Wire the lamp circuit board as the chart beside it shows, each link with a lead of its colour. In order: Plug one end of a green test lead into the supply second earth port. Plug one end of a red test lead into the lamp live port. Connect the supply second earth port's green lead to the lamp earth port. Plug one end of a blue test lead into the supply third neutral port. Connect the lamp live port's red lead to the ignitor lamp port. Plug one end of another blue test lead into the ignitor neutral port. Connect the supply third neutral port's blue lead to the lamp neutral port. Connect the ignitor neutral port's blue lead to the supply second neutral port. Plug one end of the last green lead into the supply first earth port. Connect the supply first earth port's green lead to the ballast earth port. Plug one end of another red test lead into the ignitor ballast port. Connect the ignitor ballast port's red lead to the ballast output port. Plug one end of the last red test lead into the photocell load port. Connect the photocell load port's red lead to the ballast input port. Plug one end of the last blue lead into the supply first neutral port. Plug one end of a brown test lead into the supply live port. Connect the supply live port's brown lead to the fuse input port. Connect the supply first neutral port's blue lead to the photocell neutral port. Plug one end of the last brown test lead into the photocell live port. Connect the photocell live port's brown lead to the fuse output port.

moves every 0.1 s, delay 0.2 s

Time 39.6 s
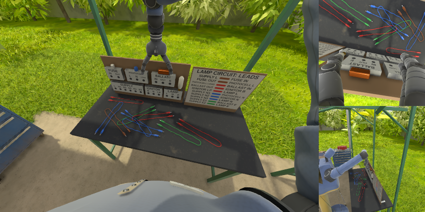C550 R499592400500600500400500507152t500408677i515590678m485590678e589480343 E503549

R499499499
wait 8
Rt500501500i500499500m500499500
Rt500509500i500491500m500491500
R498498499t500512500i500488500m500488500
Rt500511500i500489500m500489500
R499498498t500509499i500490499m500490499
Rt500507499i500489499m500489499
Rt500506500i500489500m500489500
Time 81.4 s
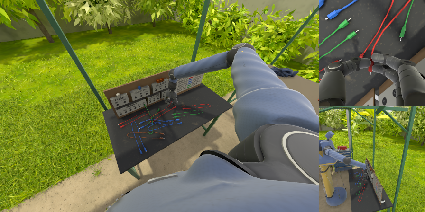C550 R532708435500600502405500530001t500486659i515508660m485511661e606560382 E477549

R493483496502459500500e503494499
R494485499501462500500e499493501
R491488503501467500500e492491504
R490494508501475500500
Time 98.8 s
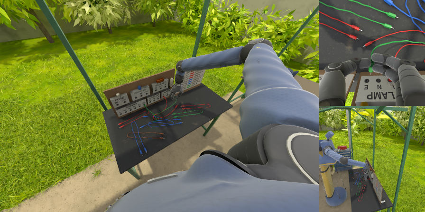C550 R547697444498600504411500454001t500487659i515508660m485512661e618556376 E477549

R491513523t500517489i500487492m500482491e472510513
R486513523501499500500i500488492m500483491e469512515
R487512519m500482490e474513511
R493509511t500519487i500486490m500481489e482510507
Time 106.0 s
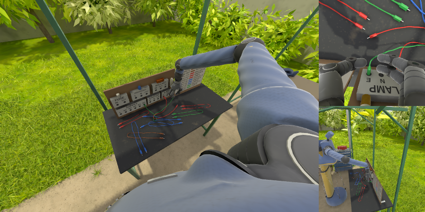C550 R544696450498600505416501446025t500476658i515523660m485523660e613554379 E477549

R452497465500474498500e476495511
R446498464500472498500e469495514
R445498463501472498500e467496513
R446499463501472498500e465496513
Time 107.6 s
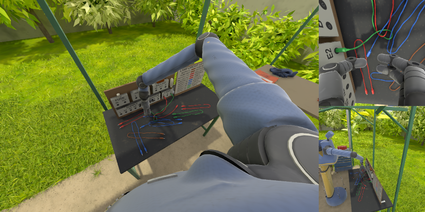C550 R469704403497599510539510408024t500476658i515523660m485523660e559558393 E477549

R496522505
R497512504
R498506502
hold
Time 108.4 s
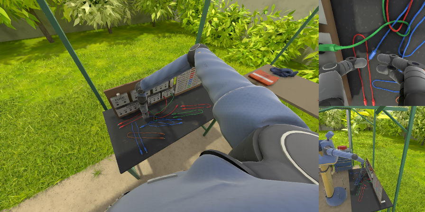C550 R466717406496599510540511409024t500476658i515523660m485523660e556566393 E477549

R500499499500501498500
R501501499500502495500
R502503498500504490500
R502505498500506487500
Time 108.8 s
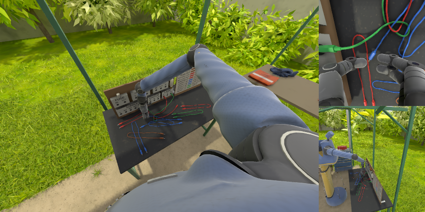C550 R466717406499600510539509408024t500476658i515523660m485523660e553566393 E477549

R502505499500507486500
R503506499500506487500
R504507499500504490500
R504510499500503493500
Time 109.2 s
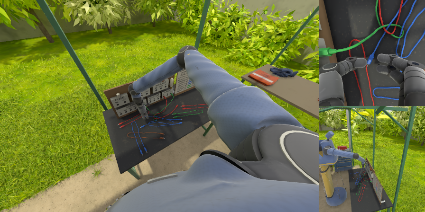C550 R468720406517598508532502405024t500476658i515523660m485523660e538569392 E477549

R504511500
R503510500
R502505499
R500501499
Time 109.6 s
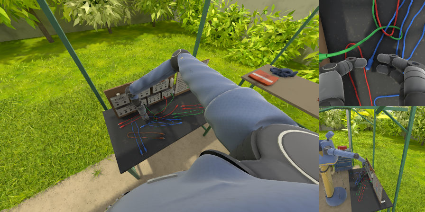C550 R470725406523597507530500405024t500476658i515523660m485523660e533573390 E477549

hold
hold
Rt500504500i500496500m500496500
Rt500505500i500495500m500495500
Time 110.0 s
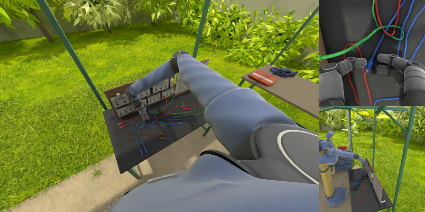C550 R470726406523597507530500405024t500476658i515523660m485523660e533573390 E477549

Ri500495500
Rt500503500i500495500m500495500
Rt500503500i500495500m500495500
Rt500503500i500495500m500495500
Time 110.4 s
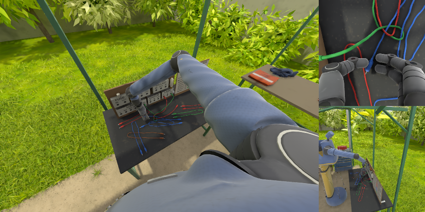C550 R470725406523597507530500405015t500481659i515517660m485518660e533573390 E477549

Rt500503500i500495500m500495500
Rt500504500i500495500m500495500
Rt500504500i500495500m500495500
Rt500504500i500495500m500495500
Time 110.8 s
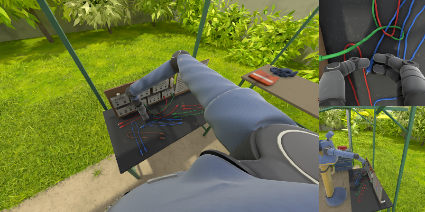C550 R470725406523597507530500405005t500484659i515512660m485512660e533573390 E477549

Rt500499500i500494500m500500499
Rt500499499i500494499m500500499
Rt500502499i500497499m500499499
Rt500506497i500497497m500496498
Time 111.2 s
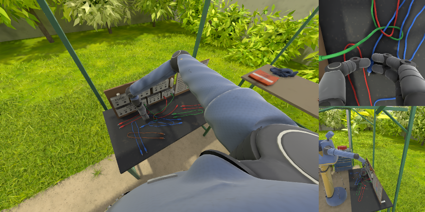C550 R470725406523597507530500405003t500484660i515507661m485511660e533573390 E477549

Ri500498498m500496499
Ri500497497m500495498
hold
Rt500506497
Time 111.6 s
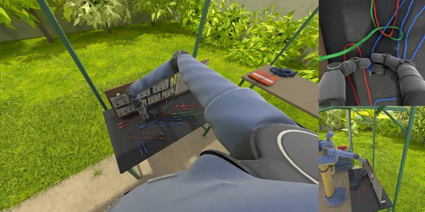C550 R470725406523597507530500405002t500485659i515507661m485511661e533573390 E477549

Ri500496497m500494497
R499497499t500507496
R499492499i500495497m500493497
R500484498t500508496
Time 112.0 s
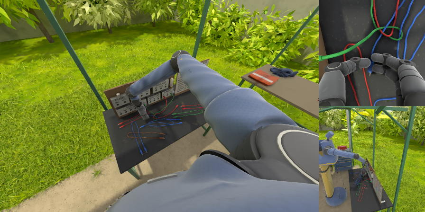C550 R470725406523597507530500405002t500485659i515507660m485511661e533573390 E477549

R501475497t500508495e504483502
R502466495t500509495i500494496m500492496e506477503
R503458492i500493496e509474504
R504454489499502500500t500510494m500491495e513473504
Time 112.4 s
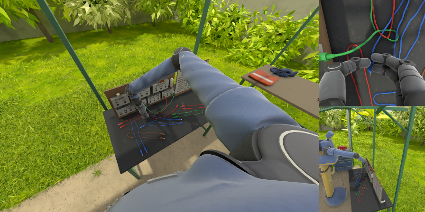C550 R471717406523597508530501405001t500486659i515507660m485511661e535567391 E477549

R502455489499507501500
R498461490499514502500t500511494i500492496m500490495
R494474488499524504500t500511493i500492495
R490482489499531507500
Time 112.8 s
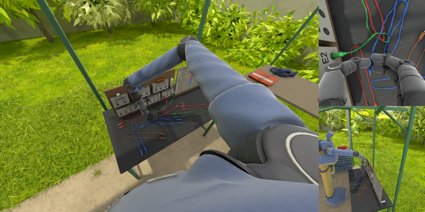C550 R471699402521598505520501402001t500486659i515507661m485511661e542556393 E477549

R488491489499536508500t500512493i500491495m500488494
R486497489500538508500e521516500
R486501489502539508500t500513492i500490494e518518500
R486501490503538508500t500514491m500487493e520519499
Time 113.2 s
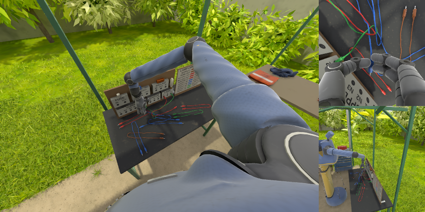C550 R466695397511599497472500404000t500486660i515506660m485511661e551560393 E477549

R486504489504537507500e519522498
R486505491505535506500e511519498
R486509496505529505500t500515490i500490493m500486492
R485509504504522504500
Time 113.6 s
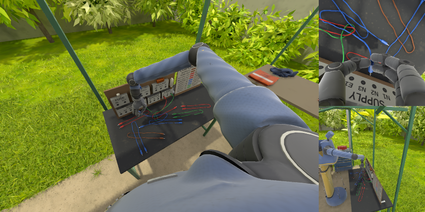C550 R460697394501600500427501432000t500486660i515506660m485511661e557567392 E477549

R484511513502513502500
R485512520t500517489i500489493m500485491
R487511520
R490511515
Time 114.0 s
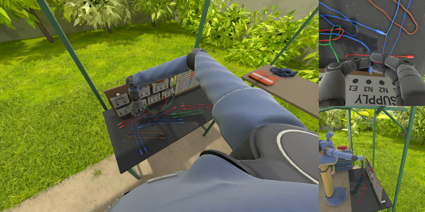C550 R454702399498600504414500449000t500486660i515505660m485511661e554572392 E477549

R494507508t500518488i500488493m500483491
R497503504
R498500501t500519487i500487492m500483490
R499499499501501500500
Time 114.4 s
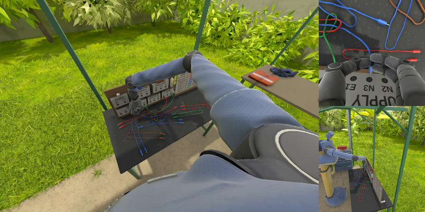C550 R452706404498600503414500449000t500486660i515505660m485511662e551574391 E477549

Rt500520486i500487491m500481489
hold
hold
Rt500521485i500486491m500481488
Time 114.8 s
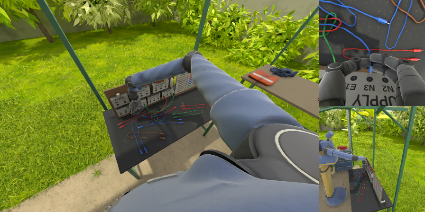C550 R451706404498600504414500449000t500486660i515504659m485511662e550574392 E477549

hold
Rt500522484i500485490m500480488
hold
Rt500522484m500478487
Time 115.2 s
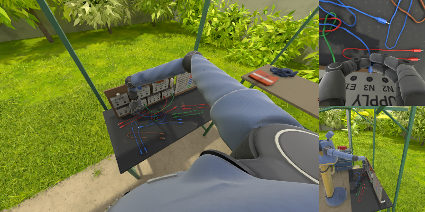C550 R451706404498600504414500449000t500488659i515500657m485512662e550574392 E477549

R500499499
hold
R498499502
R497499505e495499500
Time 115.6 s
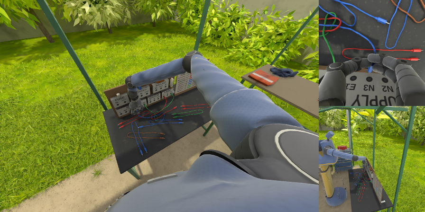C550 R451706404498600504414500449000t500488659i515499657m485512662e550575392 E477549

R496499506500499500500e494499500
R496499506e494499500
R496499505
R496498505
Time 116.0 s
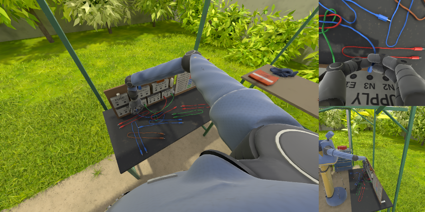C550 R450706407498600504414500448000t500488660i515499657m485512662e548574392 E477549

R497498504
R497497504
hold
hold
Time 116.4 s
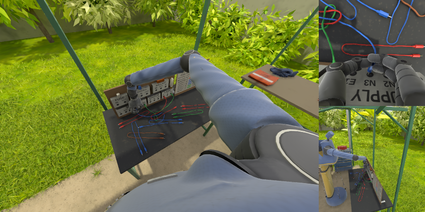C550 R449706409498600504414500448000t500489659i515499657m485512662e547573392 E477549

hold
Rt500522484i500488493m500476486
hold
R498498500
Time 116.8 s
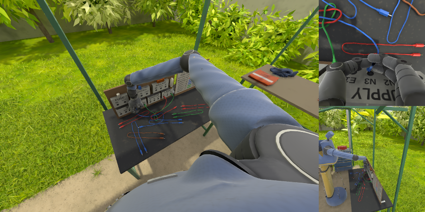C550 R449706410498600504414500448000t500489659i515499657m485512663e547573392 E477549

R497496502
R496494505
R495495507
R495497507
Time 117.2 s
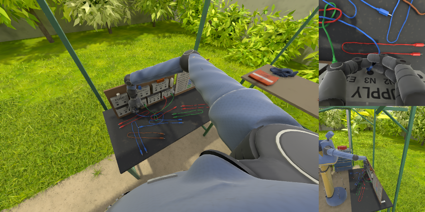C550 R448705411498600504414500449000t500489660i515498658m485512663e546573392 E477549

hold
R497498502
R499499499
R500500497
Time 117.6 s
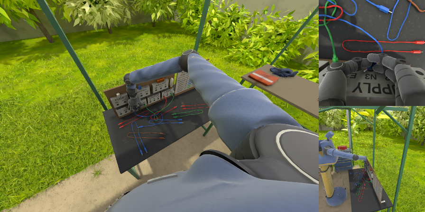C550 R448705412498600504414500449000t500489660i515498658m485513663e545573392 E477549

hold
hold
hold
hold
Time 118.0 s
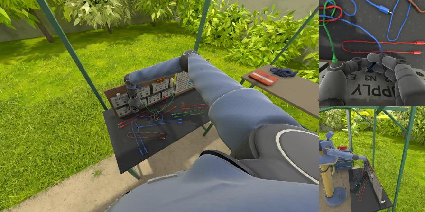C550 R448705411498600504414500449000t500489660i515498658m485512663e546573392 E477549

R499498499
Rt500512492i500494496m500487493
R499499499t500499500i500499500m500499500
R500499498t500498500i500501500m500501500
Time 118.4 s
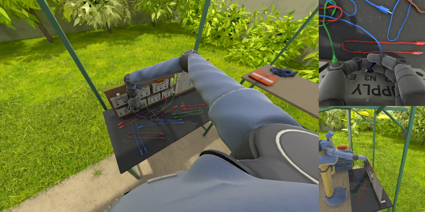C550 R448705411498600504414500449000t500489660i515498658m485512663e546573392 E477549

Rt500497500i500503500m500503500
Rt500497499i500504500m500505500
Rt500494499i500513501m500507499
Rt500489499i500519501m500510498
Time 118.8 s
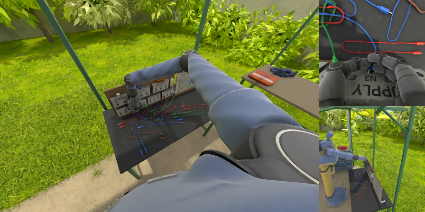C550 R448705411498600504414500449000t500486660i515500658m485515663e546573392 E477549

Rt500491499i500518501m500507497
Rt500495499i500513501m500504498
hold
hold
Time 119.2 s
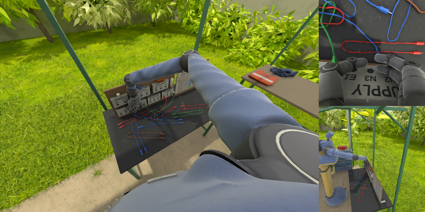C550 R448705411498600504414500449023t500476659i515519660m485523661e546573392 E477549

Rm500499500
hold
hold
R502499496500495500500
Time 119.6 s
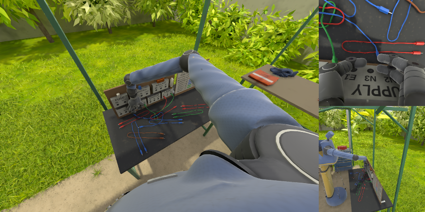C550 R448705411498600504414500449024t500476659i515522660m485523661e546573392 E477549

R506500493499489500500
R511500488498481499500
R515502484498473498500
R518506483499465498500e505491501
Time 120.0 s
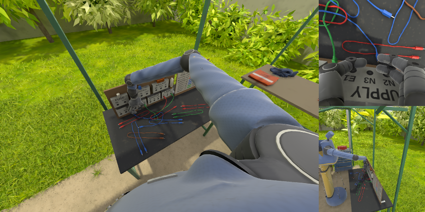C550 R450706409498600502423500436024t500476659i515522660m485522660e548572392 E477549

R520511484499461498500e504492501
R519517488500460498500e500494501
R517524491500461499500
R514524494500465500500
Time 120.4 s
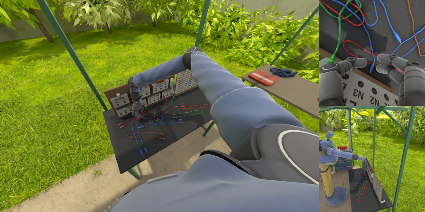C550 R458711403500600500466500406024t500476659i515522660m485522660e550569392 E477549

R512522496500472500500
R510521498500482500500
R507521499500491500500
R503518500500497500500
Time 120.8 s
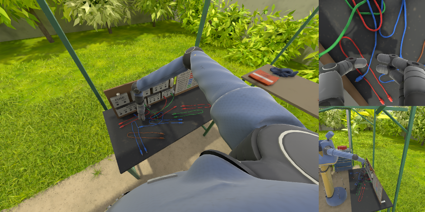C550 R464721401500600500506500400024t500476659i515522660m485522660e550570392 E477549

R501513499
R500506499
hold
R500499499
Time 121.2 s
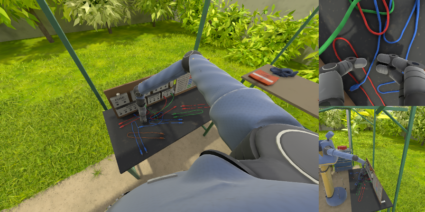C550 R465727401500600499509499400024t500476659i515522660m485522660e549574391 E477549

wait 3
Rt500505500i500495500m500494500
hold
Rt500505500i500495500
Rt500503500i500495500m500494500
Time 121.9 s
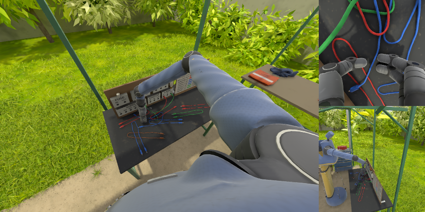C550 R465727402500600500509500400020t500478659i515520660m485520661e550574392 E477549

Rt500503500i500495500m500494500
Rt500503500i500495500m500494500
Rt500504500i500495500m500494500
Rt500504500i500495500m500494500
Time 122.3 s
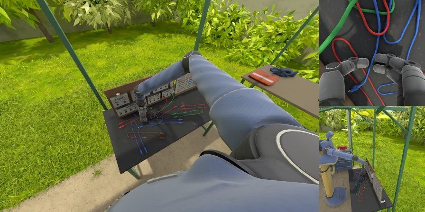C550 R465727401500600500509500400009t500482659i515514660m485513661e550574392 E477549

Rt500504500i500495500m500494500
Rt500505500i500495500m500494500
Rt500505499i500495499m500495499
Rt500502499i500494500
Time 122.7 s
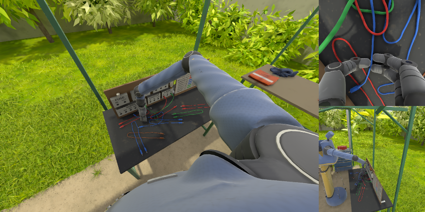C550 R465727401500600500509500400000t500486659i515509660m485507661e550574392 E477549

Rt500502498i500498499m500497498
Rt500504497i500497498m500495497
Rt500506496i500497497m500494496
Rt500507496i500496497
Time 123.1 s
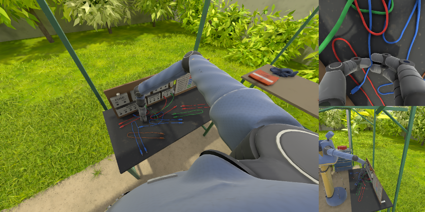C550 R465727401500600500509500400000t500487660i515507661m485506661e550574392 E477549

hold
Rt500506497
hold
hold
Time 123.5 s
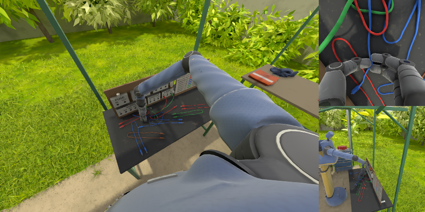C550 R465727401500600500509500400000t500488658i515506660m485505660e550574392 E477549

R500493496500502500500
R501487494500505500500e503493501
R502483491501507500500
R503483488500510500500
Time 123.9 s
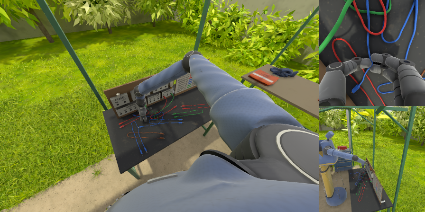C550 R465725401500600500506500400000t500488658i515506660m485505660e551573392 E477549

R505487482500515500500
R506491478500520500500
R508496471499525500500
R509498468499528500500
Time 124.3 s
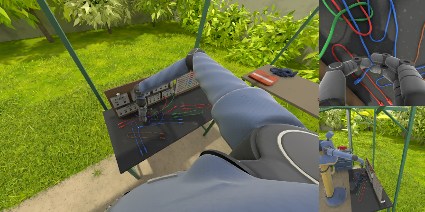C550 R467720394500600500485500401000t500489658i515506660m485505660e556572392 E477549

R510501468499528499500e513514497
R508501470500526499500e510510498
R507504474500522500500
R506507479500518500500
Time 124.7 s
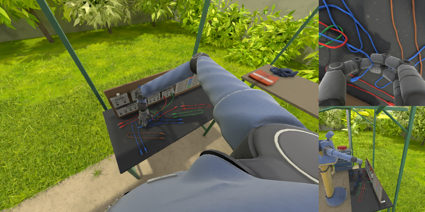C550 R470720382500600500448500415000t500489658i515506659m485505660e561577391 E477549

R505508484499515500500
R503509487499512500500
R503507490500508500500
R501503493500504500500
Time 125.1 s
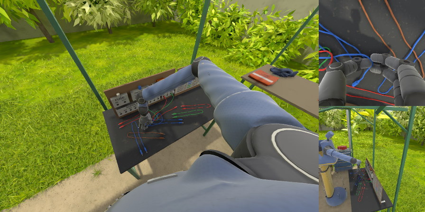C550 R473724375500600500430499429000t500489658i515506659m485505660e564583390 E477549

R500501496500502500500
hold
hold
hold
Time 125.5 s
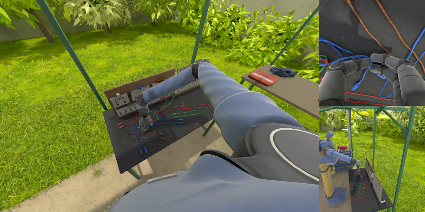C550 R473725373499600500427499432000t500489658i515506659m485505660e565584389 E477549

hold
hold
hold
hold
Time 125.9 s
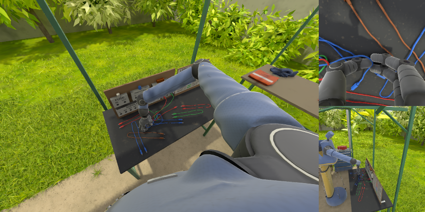C550 R473725373499600500427499432000t500489658i515506659m485505660e565584389 E477549

hold
Rt500501498i500501499m500499498
Rt500494500i500509501m500509500
Rt500488501i500515501m500516500
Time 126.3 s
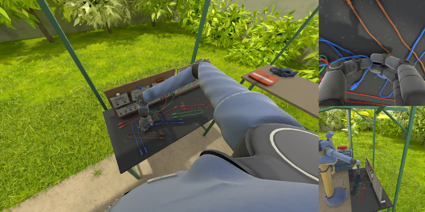C550 R473725373499600500427499432000t500489658i515506659m485505660e565584389 E477549

Rt500487501i500516501m500517500
Ri500510500
Rt500497500m500505500
hold
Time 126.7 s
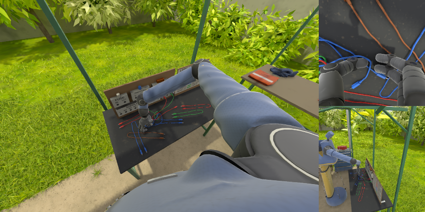C550 R473725373499600500427499432022t500476659i515521660m485521660e565584389 E477549

hold
hold
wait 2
R499492501
R498485504
